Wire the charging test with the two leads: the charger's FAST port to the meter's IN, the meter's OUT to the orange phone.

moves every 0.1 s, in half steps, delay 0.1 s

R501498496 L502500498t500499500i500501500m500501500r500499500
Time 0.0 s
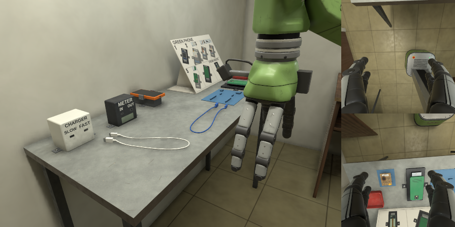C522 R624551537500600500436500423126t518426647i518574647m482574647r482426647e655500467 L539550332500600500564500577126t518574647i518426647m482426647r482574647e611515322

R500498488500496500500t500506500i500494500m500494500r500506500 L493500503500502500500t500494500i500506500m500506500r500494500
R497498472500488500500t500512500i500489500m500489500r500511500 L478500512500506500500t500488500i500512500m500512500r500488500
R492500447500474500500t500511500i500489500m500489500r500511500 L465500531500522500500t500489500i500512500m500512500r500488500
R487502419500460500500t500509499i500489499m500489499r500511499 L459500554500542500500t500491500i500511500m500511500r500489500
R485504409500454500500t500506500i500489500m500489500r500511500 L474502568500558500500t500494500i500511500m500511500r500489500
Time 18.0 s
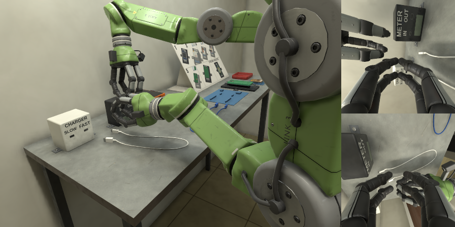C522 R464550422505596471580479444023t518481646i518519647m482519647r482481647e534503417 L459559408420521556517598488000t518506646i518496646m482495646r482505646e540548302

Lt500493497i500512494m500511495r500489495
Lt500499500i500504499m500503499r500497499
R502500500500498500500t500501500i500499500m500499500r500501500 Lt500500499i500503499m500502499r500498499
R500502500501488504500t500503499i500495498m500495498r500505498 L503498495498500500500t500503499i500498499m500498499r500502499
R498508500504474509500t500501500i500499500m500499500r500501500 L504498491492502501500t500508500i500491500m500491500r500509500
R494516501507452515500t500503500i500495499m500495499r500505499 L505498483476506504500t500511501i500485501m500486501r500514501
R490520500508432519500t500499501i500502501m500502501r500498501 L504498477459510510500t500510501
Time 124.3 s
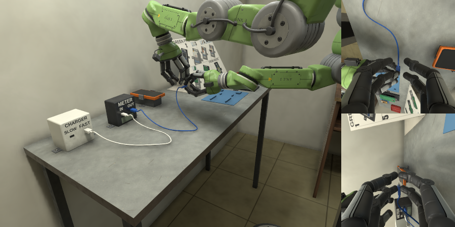C522 R519559474425521563517598487002t518492644i518510645m482511647r482492647e643541433 L507552465529596504422521559023t519520647i518480647m482480646r482520646e534499399

Rt500523487i500468479m500464478r500535477 L510534500502502498500
Rt500526482i500464472m500458469r500541468 L510530500
Rt500519488i500473482m500465477r500534476 L508518499t500494500i500505500m500504500r500495500
Rt500511493i500481489m500473485r500527484 L506508499
Rt500504497i500491495m500482491r500518491 Lt500494500i500505500m500504500
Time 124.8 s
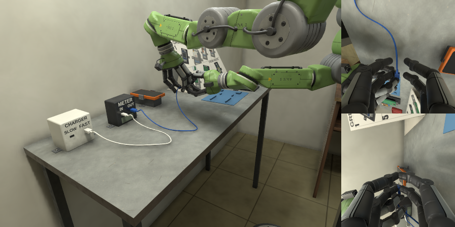C522 R519559474425521563517598487000t518497642i518506643m482510646r482494646e643541433 L509560466531595505423522560019t519517647i518482647m482482646r482518646e534504399

Rt500498501i500500501m500491497r500508497 L502500498t500494500i500505500m500505500r500495500
Rt500495502i500505503m500496499r500504499 Lt500494500i500505500r500495500
Rm500495498r500504498 Lt500494500i500505500m500505500
Lt500494500i500505500m500505500r500498500
Rt500511495i500485492m500479490r500521489 L500498498500502498500i500505500m500500499r500500499
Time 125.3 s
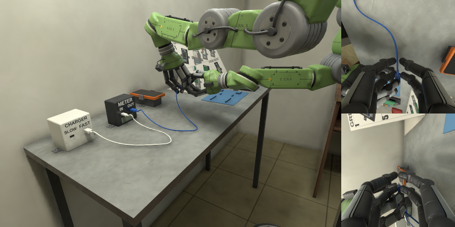C522 R519559474425521563517598487003t518491644i518510646m482511647r482492647e643541433 L509560466531595505423522560002t519508647i518489647m482487647r482513647e534504399

Rt500511496i500486493m500481491r500518491 Li500505500m500500499
Rt500500499i500497498m500491496r500507496 L502500498500500500500t500496498i500505498m500507498r500494498
Rt500487502i500511502m500503499r500494499 Lt500487492i500518490m500521491r500480491
R504498497t500483503i500516503m500507500r500489500 L502498498t500492496i500510495m500514496r500488496
R510496500500500498500t500487503i500514503m500508500r500489501 Lt500497499i500504498m500507498r500495499
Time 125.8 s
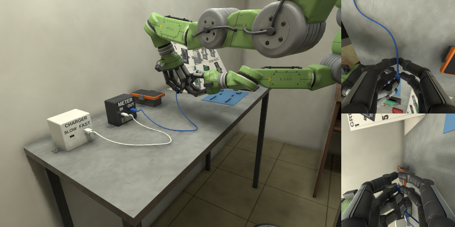C522 R519559474425521563517598487000t518491643i518508644m482511646r482492646e643541433 L509560466531595505424522560000t519504646i518493646m482487647r482512646e534504399

R521494502497500493500t500495502i500507502m500507501 L500498498500498500500t500498499i500503499
R530492507487500484500m500503501r500497501 L498500498496486503500i500503498
R539486515476500470500t500501500i500499500 L494502499493470507500
R543484524466502458500t500501500m500499500 L489504498488452512500
R540484529460500448500t500501500 L482506499485432517500
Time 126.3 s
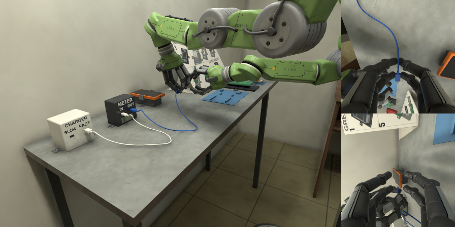C522 R525558476429536560529593478025t518479647i518521647m482519647r482481647e646537431 L508561466529596505417522551000t519505646i518492646m482488647r482513647e535504399

R536486532455498445500t500501500i500499500 L480512502485418519500
R535486534453496444500t500501500i500499500 L479514506489412518500t500493496i500511495m500514494r500487494
R533488537453496444500 L481518510493412518500t500481489i500527484m500530483r500471483
R534488540452498442500t500501500i500499500 L486522513497410519500t500472480i500539471m500542470r500458470
R540488541455498443500 L492528514499412518500t500471480i500540470m500542469r500458470
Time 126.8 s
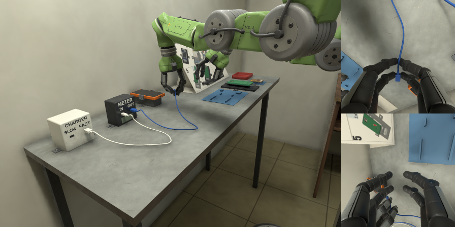C522 R536556485459585534568553449022t518481646i518519647m482518647r482481647e627528432 L502564467508599507403510477000t519503645i518493645m482489647r482512646e539505397

R546488538458498449500e408446572 L495530517503420518500t500472481
R547490534466500460500e432462562 L493528518507436513500m500542470
R544492528479502473500e465472541 L489522518506456509500e502514512
R536498520491500483500e488484521 L488514512503476506500e496512513
R524500510497500493500e494496509 L493508505502490502500e496504509
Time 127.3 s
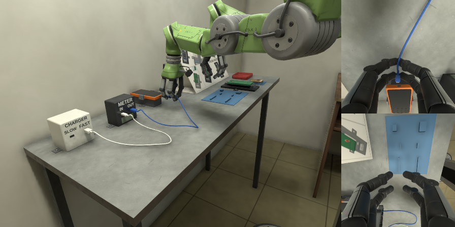C522 R548554494496600502580504441021t518482646i518518647m482518647r482481647e608516446 L499572472490599508437500422000t519502645i518493645m482489646r482511646e542508399

L496500503502498502500e497496505
hold
hold
hold
hold
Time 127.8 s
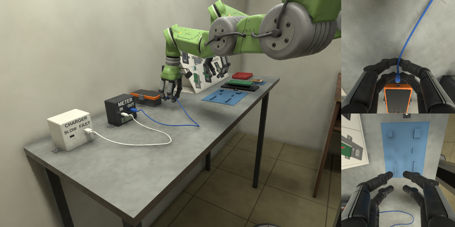C522 R551554495500600500581500441021t518482646i518518647m482518647r482481647e607515447 L498573474488599509441500420000t519502645i518493645m482489646r482511646e542509400

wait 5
R501498496
hold
hold
hold
L497498496502500500500
L496498499504500499500
L494498499506502501500
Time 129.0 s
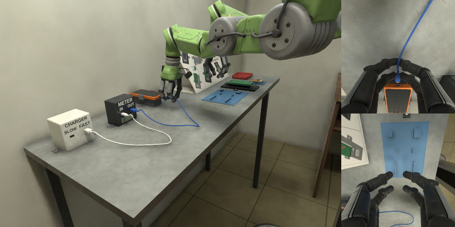C522 R551554495500600500580500441021t518482646i518518647m482518647r482481647e607515447 L497573474488599510440501420000t519502645i518493645m482489646r482511646e541509399

L494498499
L492498501
L491498506
L489498506
L489496506
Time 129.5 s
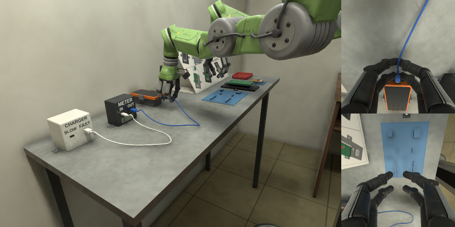C522 R551554495500600500580500441021t518482646i518518647m482518647r482481647e607515447 L495573475488599512440502420000t519502645i518493645m482489646r482511646e540509400

L487496508502500502500
L484494511
L486494511
hold
L498498500
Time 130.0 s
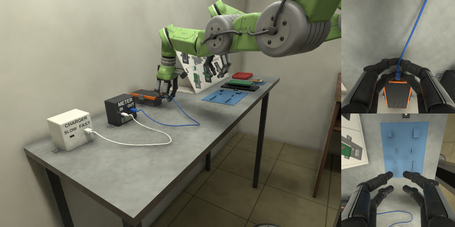C522 R551554495500600500580500441021t518482646i518518647m482518647r482481647e607515447 L493573477488598512440502420000t519502645i518493645m482489646r482511646e539508402

L504498497r500459471
L505498495
L505498495
hold
L505498495
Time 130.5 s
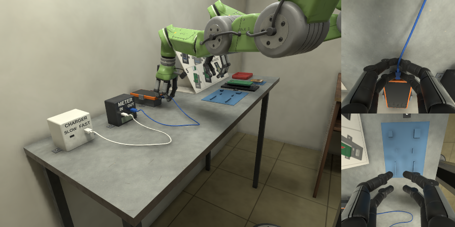C522 R551554495500600500580500441021t518482646i518518647m482518647r482481647e607515447 L492573477487598513440502420000t519502645i518493645m482489646r482511646e539508401

hold
L505500495
hold
hold
L504498497t500476484i500536475m500538474r500462475
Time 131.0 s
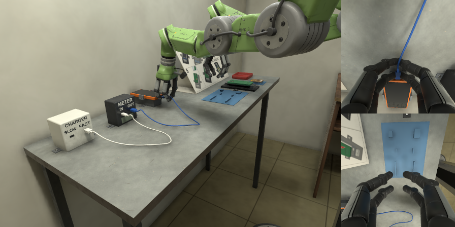C522 R551554495500600500580500441021t518482646i518518647m482518647r482481647e607515447 L492573477487598513440502420000t519502645i518493645m482489646r482511646e539508401

L502498498t500480486i500531479m500534478r500466479
L500498498t500488491i500522486m500526485r500474486
Lt500505498i500503497m500509495r500491496
Lt500516501i500488501m500496500r500504500
L502498498t500516502i500485503m500494500r500506501
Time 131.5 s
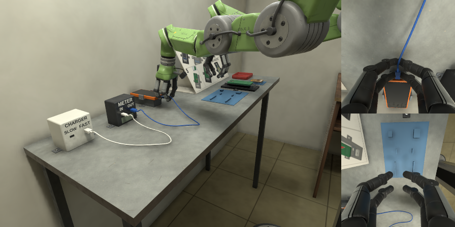C522 R551554495500600500580500441021t518482646i518518647m482518647r482481647e607515447 L492573477487598513440502420000t519506644i518494644m482488646r482511646e539508402

L503498495t500511502i500487503r500506501
L509498492i500494502
L516494487500500498500t500500501i500499500r500501500
L521494482t500499500i500501500
L517494485498500498500m500501500
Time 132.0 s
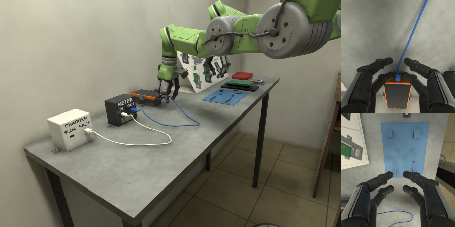C522 R551554495500600500580500441021t518482646i518518647m482518647r482481647e607515447 L495572475488599512440503420023t519519646i518481647m482483646r482517647e541509399

L510496490t500499500
L505498495t500499500i500501500
Li500501500
hold
Lt500499500i500501500
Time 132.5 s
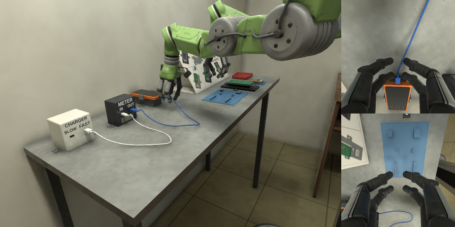C522 R551554495500600500580500441021t518482646i518518647m482518647r482481647e607515447 L497572474489599511440502420020t519518646i518482647m482484646r482517646e541509399

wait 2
Lt500496500i500505500m500504500r500495500
L500500498
Lt500496500i500505500m500504500
Lt500496500i500505500m500504500r500496500
Lt500496500r500497500
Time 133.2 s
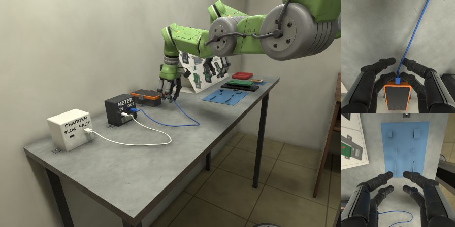C522 R551554495500600500580500441021t518482646i518518647m482518647r482481647e607515447 L496572474489599511440502420010t519513646i518487647m482487646r482512646e541509399

Lt500495498i500510496m500509497r500490496
Lt500499500i500501500m500501500r500499500
L500498498t500496498i500508497m500507497r500492497
L496498501t500493497i500511495m500513494r500487494
L494498503t500491496i500513493m500515493r500485493
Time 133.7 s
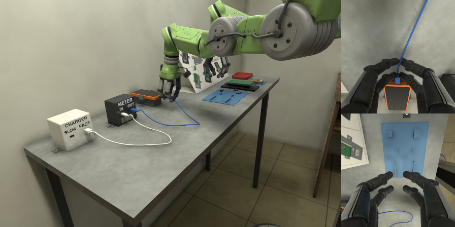C522 R551554495500600500580500441021t518482646i518518647m482518647r482481647e607515447 L496572474489599511440502420000t519508645i518494645m482491646r482508646e541509399

L491498506t500493497i500510495m500513494r500487494
L489498506m500512495r500488495
L489498506t500494498i500508496
Lm500511495r500489495
Lt500495498
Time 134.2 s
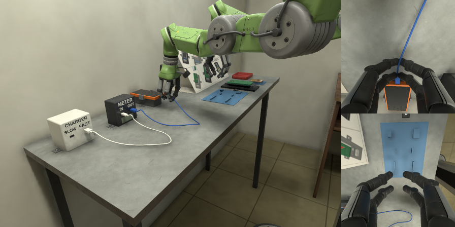C522 R551554495500600500580500441021t518482646i518518647m482518647r482481647e607515447 L496572474489599511439502420000t519507645i518496644m482491645r482508645e540508400

Li500507497m500510496r500490496
Lt500496498r500491496
Li500506498m500508497r500492497
Lt500497499i500505498
hold
Lm500507497r500493497
Li500505498m500507498
Lt500498499i500504499m500506498r500494498
L496496503i500503499
L500498498500500500500r500495499
L501500496m500505499
L503498495t500499500i500502499r500496499
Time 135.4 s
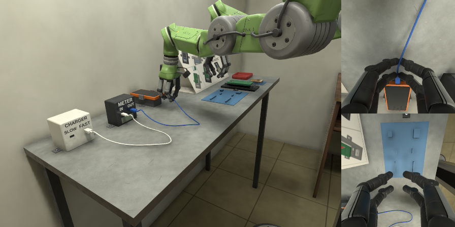C522 R551554495500600500580500441021t518482646i518518647m482518647r482481647e607515448 L496572474489599511439502420000t519508645i518495645m482491646r482508646e540508400

L505498495m500504499
Li500501500r500497499
Lm500503499
Lt500499500i500500501r500498499
Lm500502499
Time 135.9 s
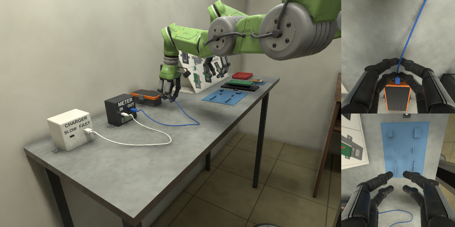C522 R551554495500600500580500441021t518482646i518518647m482518647r482481647e607515447 L496572474489599511440502420000t519508646i518494646m482491647r482508646e541509399

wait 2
Lt500501500i500499500m500501500r500499500
Lt500506500i500493500m500496500r500505500
Lt500511500i500487500m500490500r500511500
Lt500511500i500486500m500489500r500512500
L500494498
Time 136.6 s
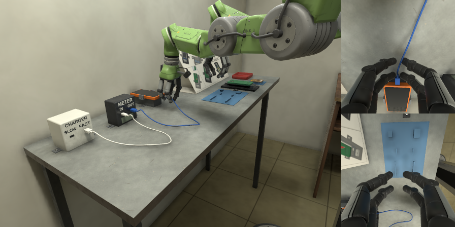C522 R551554495500600500580500441021t518482646i518518647m482518647r482481647e607515447 L497573473489599511439502420018t519518646i518484647m482483646r482517646e541509399

L502488498
L511472492
L519452484500500498500t500503500i500497500m500497500r500503500
L533434467497500496500t500508500i500492500m500492500r500508500
L544428451493500495500t500512500i500488500m500488500r500512500
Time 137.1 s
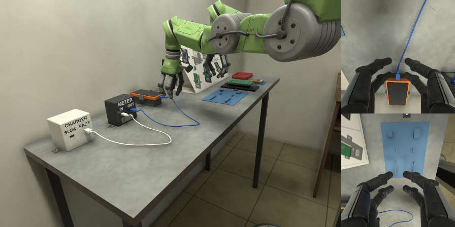C522 R551554495500600500580500441021t518482646i518518647m482518647r482481647e607515447 L499565471490599511440502420029t519522646i518478647m482478647r482522647e542507397

L553434433490500492500
L555448425488500488500e521484459
L548462428487500486500e516496466
L536474440488500488500e511502473
L522486463
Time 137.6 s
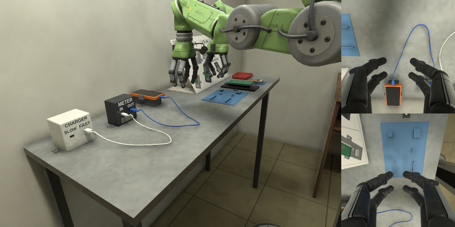C522 R551554495500600500580500441021t518482646i518518647m482518647r482481647e607515447 L513550454498600503440501420051t519533646i518467647m482467647r482533647e549504386

L511494484
L505498493
L503500495498500498500
L502498498
hold
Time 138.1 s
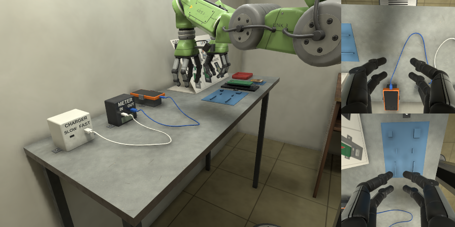C522 R551554495500600500580500441021t518482646i518518647m482518647r482481647e607515447 L515549450500600500440500420051t519533646i518467647m482467647r482533647e551503384

hold
hold
hold
hold
hold
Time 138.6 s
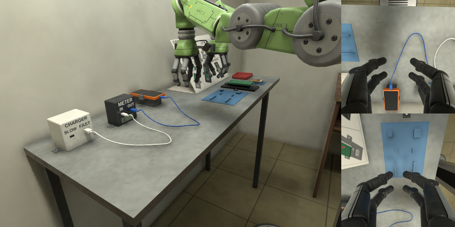C522 R551554495500600500580500441021t518482646i518518647m482518647r482481647e607515447 L515549450500600500440500420051t519533646i518467647m482467647r482533647e550503384

hold
hold
hold
hold
hold
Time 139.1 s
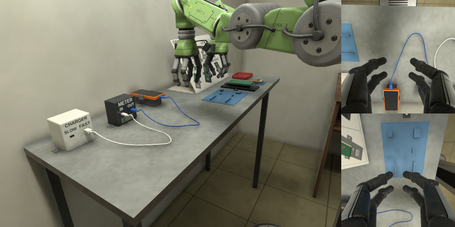C522 R551554495500600500580500441021t518482646i518518647m482518647r482481647e607515447 L515549450500600500440500420051t519533646i518467647m482467647r482533647e550503384

done
